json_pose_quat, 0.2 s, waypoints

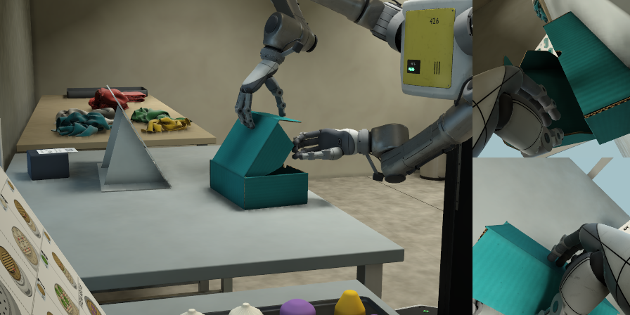R 621 -3 989, -28 0 -96, 96 -3 -28, 77, tips 11 4 134, 25 97 136, 7 98 135, -11 98 131. L 576 107 906, 99 8 -15, -9 99 -10, 12, tips 17 -38 133, 24 -65 134, 6 -65 134, -12 -67 131. Base. Camera 1295 1507 1182, -36 -92 -18, -93 36 0
{"right": {"position": [0.621, -0.003, 0.989], "rotation": [0.098, -0.710, -0.690, 0.099], "gripper": 0.077, "thumb": [0.011, 0.004, 0.134], "index": [0.025, 0.097, 0.136], "middle": [0.007, 0.098, 0.135], "ring": [-0.011, 0.098, 0.131]}, "left": {"position": [0.576, 0.107, 0.906], "rotation": [0.652, -0.069, 0.755, -0.008], "gripper": 0.012, "thumb": [0.017, -0.038, 0.133], "index": [0.024, -0.065, 0.134], "middle": [0.006, -0.065, 0.134], "ring": [-0.012, -0.067, 0.131]}, "base": [0.000, 0.000, 0.000]}

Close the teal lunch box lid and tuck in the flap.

{"right": {"position": [0.621, -0.003, 0.973], "rotation": [0.089, -0.711, -0.692, 0.088], "gripper": 0.073, "thumb": [0.011, 0.008, 0.134], "index": [0.025, 0.095, 0.136], "middle": [0.006, 0.096, 0.135], "ring": [-0.011, 0.093, 0.131]}, "left": {"position": [0.556, 0.139, 0.914], "rotation": [0.654, -0.068, 0.754, -0.008], "gripper": 0.024, "thumb": [0.015, -0.031, 0.134], "index": [0.024, -0.071, 0.135], "middle": [0.006, -0.071, 0.135], "ring": [-0.012, -0.072, 0.131]}}
